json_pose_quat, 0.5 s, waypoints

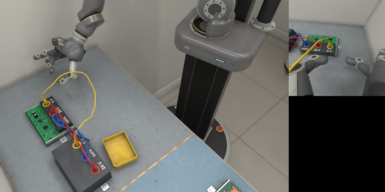R 447 -463 961, 72 -20 -66, -27 -96 0, 47, tips 0 -37 158, 30 124 158, 0 34 160, -30 125 157. Camera 848 218 1701, -54 -34 -77, -54 84 1
{"arm": {"position": [0.447, -0.463, 0.961], "rotation": [0.054, 0.904, -0.123, 0.406], "gripper": 0.047, "thumb": [0.000, -0.037, 0.158], "index": [0.030, 0.124, 0.158], "middle": [0.000, 0.034, 0.160], "ring": [-0.030, 0.125, 0.157]}}

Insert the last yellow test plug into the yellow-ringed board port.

{"arm": {"position": [0.405, -0.473, 1.022], "rotation": [0.059, 0.925, -0.158, 0.341], "gripper": 0.048, "index": [0.030, 0.125, 0.157], "ring": [-0.030, 0.124, 0.157]}}
